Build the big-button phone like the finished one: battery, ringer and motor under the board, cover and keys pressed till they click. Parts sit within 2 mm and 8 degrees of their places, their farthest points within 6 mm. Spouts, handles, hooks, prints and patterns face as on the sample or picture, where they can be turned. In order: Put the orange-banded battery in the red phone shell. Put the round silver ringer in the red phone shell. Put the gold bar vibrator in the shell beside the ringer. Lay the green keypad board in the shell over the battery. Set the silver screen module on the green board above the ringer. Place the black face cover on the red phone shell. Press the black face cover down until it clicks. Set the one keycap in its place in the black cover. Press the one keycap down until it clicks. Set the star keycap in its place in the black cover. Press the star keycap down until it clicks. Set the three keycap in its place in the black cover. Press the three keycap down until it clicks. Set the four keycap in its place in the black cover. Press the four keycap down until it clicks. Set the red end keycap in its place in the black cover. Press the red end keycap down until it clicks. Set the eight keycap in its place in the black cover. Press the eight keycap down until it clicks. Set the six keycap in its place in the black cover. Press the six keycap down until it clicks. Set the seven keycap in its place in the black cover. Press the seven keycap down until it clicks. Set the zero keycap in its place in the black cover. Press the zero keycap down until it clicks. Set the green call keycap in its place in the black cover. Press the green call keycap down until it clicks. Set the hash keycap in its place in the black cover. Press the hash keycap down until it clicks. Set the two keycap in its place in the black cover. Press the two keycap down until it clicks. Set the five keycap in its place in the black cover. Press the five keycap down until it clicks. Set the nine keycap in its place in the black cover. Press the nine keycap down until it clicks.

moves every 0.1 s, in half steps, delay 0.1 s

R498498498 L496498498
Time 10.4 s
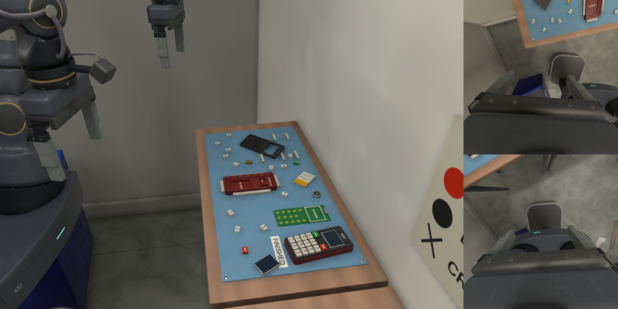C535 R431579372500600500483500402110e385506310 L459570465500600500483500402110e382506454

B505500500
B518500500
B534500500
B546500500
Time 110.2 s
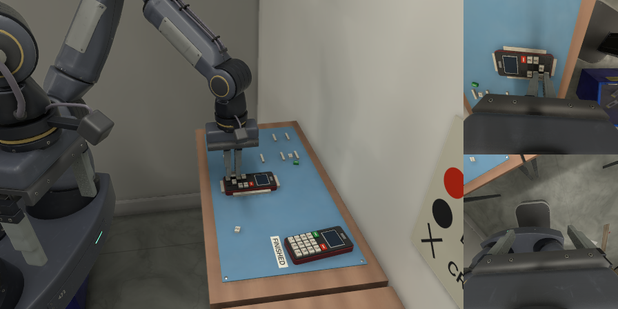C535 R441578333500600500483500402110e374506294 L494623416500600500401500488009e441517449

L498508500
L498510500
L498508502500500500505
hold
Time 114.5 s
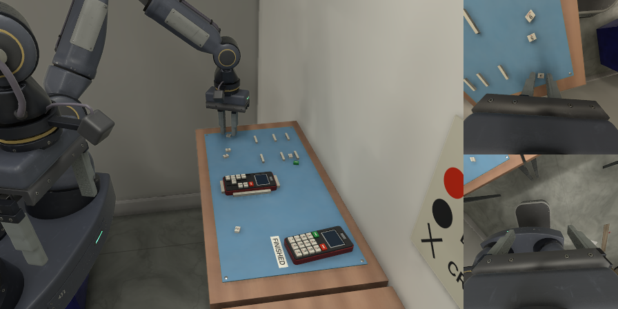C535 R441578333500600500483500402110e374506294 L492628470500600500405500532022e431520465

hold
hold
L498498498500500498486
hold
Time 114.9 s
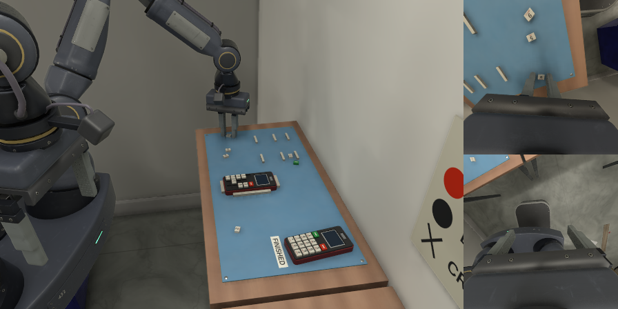C535 R441578333500600500483500402110e374506294 L492629470500600500405500532022e432520465

hold
L498498500
hold
hold
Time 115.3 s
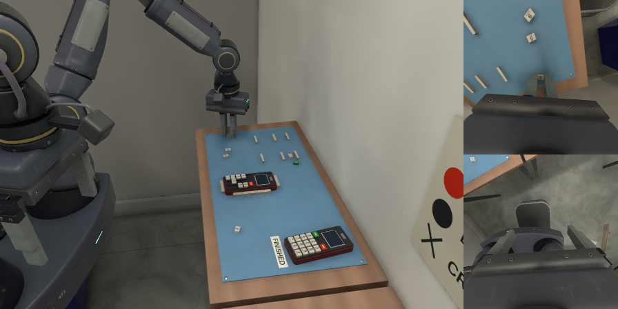C535 R441578333500600500483500402110e374506294 L492629469500600500405501532013e432520465

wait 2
L496474500
L496452498500498500500
L497452486500486500500
L498470470500472502500
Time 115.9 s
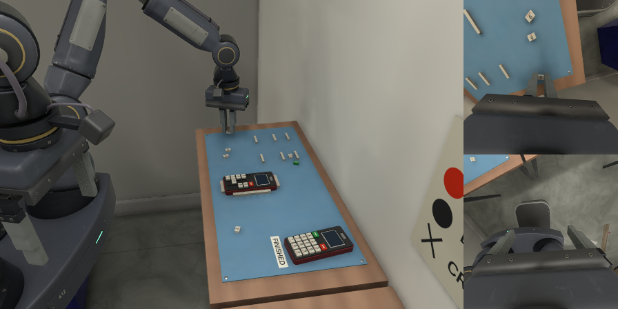C535 R441578333500600500483500402110e374506294 L492625470501600500405501532013e429518464

L498482448500448502500
L497482426500426500500
L497484406500406500500
L498486394500394500500
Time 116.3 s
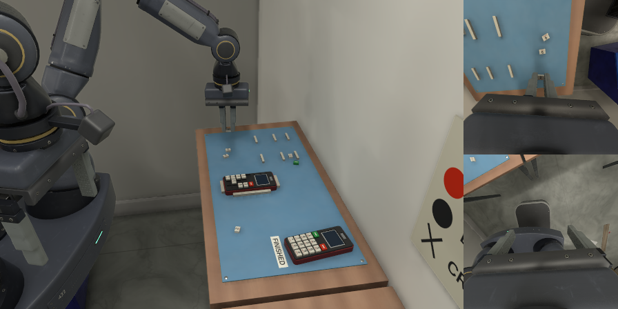C535 R441578333500600500483500402110e374506294 L492620460500600500400500498013e428515460

L498492394500392500500
L498498394500392500500
L498504392498388500500
L498508396498392500500e528502470
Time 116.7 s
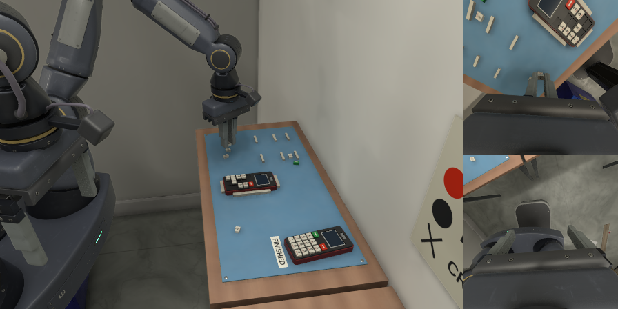C535 R441578333500600500483500402110e374506294 L492618438500600500429501430013e430513452

L497510400498398500500
L496512413500410500500
L497516436500432500500
L497518458500456500500
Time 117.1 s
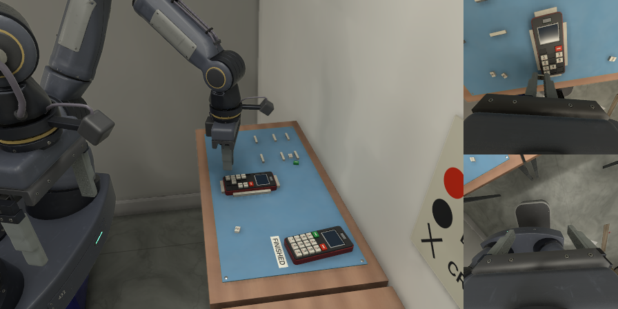C535 R441578333500600500483500402110e374506294 L492620418500600500492500400013e437513445

L499512482498478500500
L498504494
hold
hold
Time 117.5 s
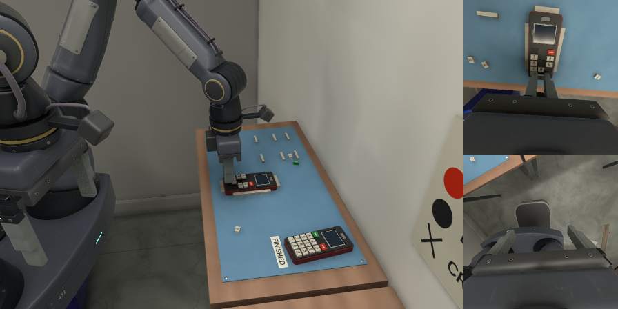C535 R441578333500600500483500402110e374506294 L492623412500600500512500401013e440514442

L498504500
L498510500
L498510502
L498506502500500500510
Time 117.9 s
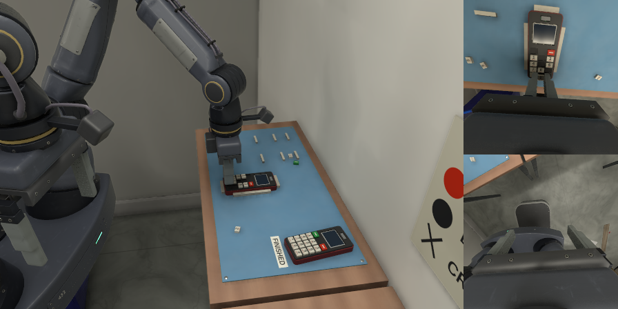C535 R441578333500600500483500402110e374506294 L492624412500600500512500401013e440514442

L498504500500500500505
hold
hold
hold
